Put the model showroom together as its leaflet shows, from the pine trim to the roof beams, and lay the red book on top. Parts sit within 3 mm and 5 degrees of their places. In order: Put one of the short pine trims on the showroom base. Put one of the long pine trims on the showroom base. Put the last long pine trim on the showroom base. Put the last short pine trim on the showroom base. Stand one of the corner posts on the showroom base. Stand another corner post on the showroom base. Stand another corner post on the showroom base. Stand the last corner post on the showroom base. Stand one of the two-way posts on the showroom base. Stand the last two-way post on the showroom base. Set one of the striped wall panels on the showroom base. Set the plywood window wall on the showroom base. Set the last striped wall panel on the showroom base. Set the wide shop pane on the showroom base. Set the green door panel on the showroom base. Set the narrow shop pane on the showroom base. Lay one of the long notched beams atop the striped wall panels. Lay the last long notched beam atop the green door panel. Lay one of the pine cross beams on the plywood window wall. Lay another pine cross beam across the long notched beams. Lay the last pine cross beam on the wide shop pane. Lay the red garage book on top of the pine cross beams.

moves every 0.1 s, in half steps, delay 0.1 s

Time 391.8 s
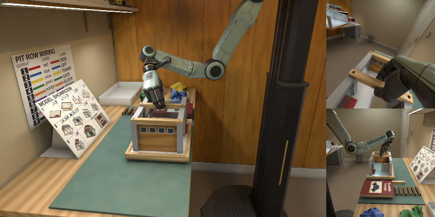C521 R496595511530595495482500402018t520538649i531575650m509575650r486552568e562564551

R500508500
R500510502
hold
R500510500
hold
hold
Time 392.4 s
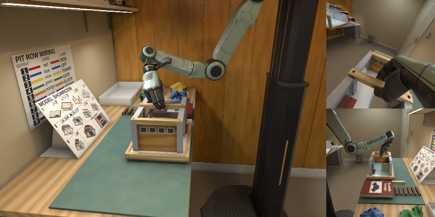C521 R496596511529595495482500402018t520538648i531575650m509575650r486552568e562564551

hold
R500506500
R500502500
R500500500
R500498500
R500498502500498500500
R500498502500496500500
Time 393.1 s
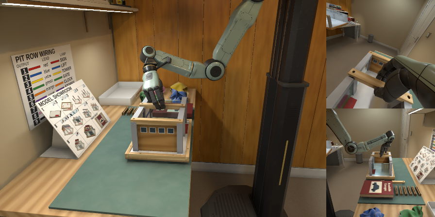C521 R496595511530595495482500402018t520538648i531575650m509575650r486552568e562564551

hold
hold
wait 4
R502500500498498502500i499490497m498486493
R502502500
R500502500
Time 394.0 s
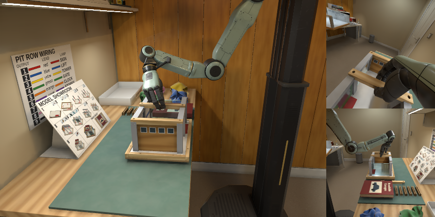C521 R496595512529596495484499401018t520537649i531575650m508575650r486552568e562564551

hold
hold
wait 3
R500500498
R500500498502498498500
R500502498
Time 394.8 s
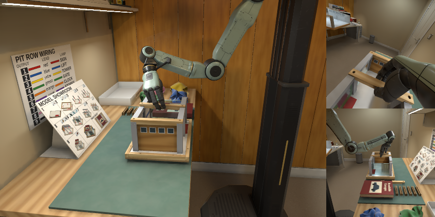C521 R496596511530595496485500401018t520537649i531575650m507575650r486552568e562564551

R500502500500500498500
R500504500498500498500
R498504502498500498500
hold
R500500500
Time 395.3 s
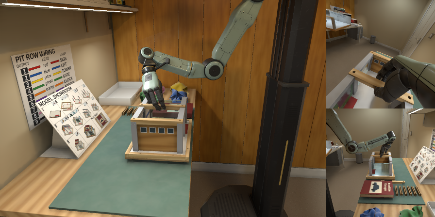C521 R496596511531595495485500401018t520537649i531575650m507575650r486552568e561563551

hold
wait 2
R500504500
R500506500500500498500
R500506500t501524492m500487495
R500506500t500518495i499492498m500490496
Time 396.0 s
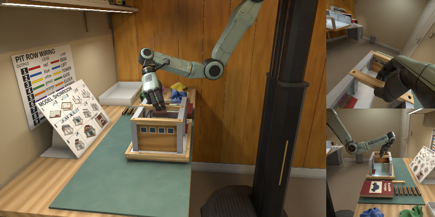C521 R496597511532595495485500401018t520537649i531575650m508575650r486552568e561563551

Rt500506498i500497499m500497498
Rt500499500i500501500m499500500
Rm499500500
Ri500501500m500501500
Rt500500499i500501500
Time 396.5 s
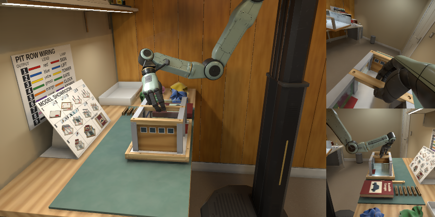C521 R496598511532595495485500401023t520535649i531577650m508577650r486552568e561563551

Rt500498500i500503500m500503500
Rt500493500i500507500m500507500r500499503
Rt500493500r500499506
Rt500495500r500499506
Rt500499500i499501500r500499507
Rr500499506
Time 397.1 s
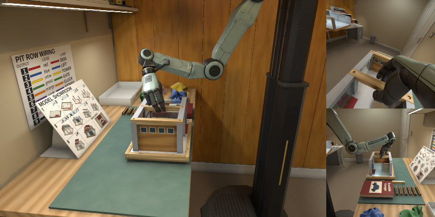C521 R496598511532595495485500401037t519528649i531584650m508584650r487550575e561563551

Rr500498505
R498490500m501500500
R490478502498500502500t500502500i500499500m501499500
R472468509494500506500t500504499i500498499m500497499
R452464515492502512500t500501500i500499500m500499500
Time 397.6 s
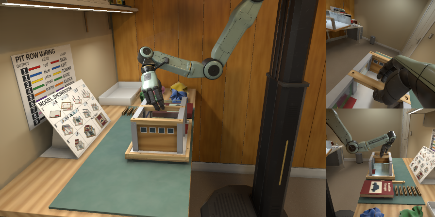C521 R493594512530595493485497401033t520530648i530583650m508583650r487548580e559562552

R431466526488504518500
R417472536486504522500
R413478544489502524500
R415486552493502526500
R419496562497502528500
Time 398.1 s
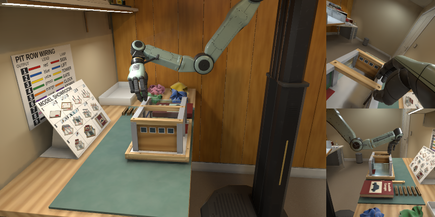C521 R470587522510598483485484402034t519530649i530582650m508582650r487548580e548555558

R428504570501500530500
R438516575505500528500
R448528581509498524500
R462540583512498518500
R476550585514498514500
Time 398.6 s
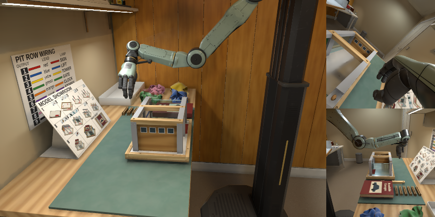C521 R453593543488598487490485402034t519530649i530582650m508582650r487548580e542550566

R490560580514498510500
R504566576512498504500
R518570572512500498500
R528572567512502492500
R535576561508504488500
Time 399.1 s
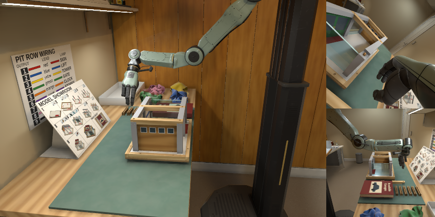C521 R455611564487599497491496401034t519530649i530582650m508582650r487548580e542548573

R541574553506504486500
R541568541504506486500
R537560531502506488500
R524546519502504492500
R510528508502502496500
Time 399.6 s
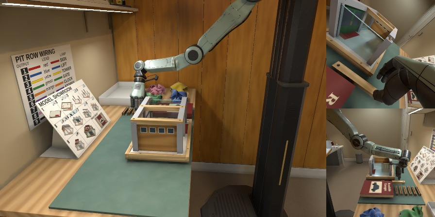C521 R465629575499600500486499401034t519530649i530582650m508582650r487548580e542547578

R504512502
hold
hold
hold
R500506498
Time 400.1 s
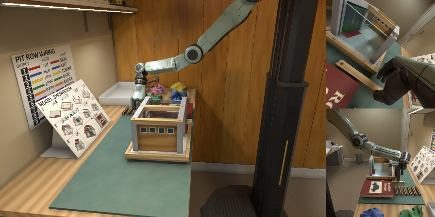C521 R465631575499600500486500401034t519530649i530582650m508582650r487548580e542547578

R500514498
R500518498
R500520498
R500520498
R500520500
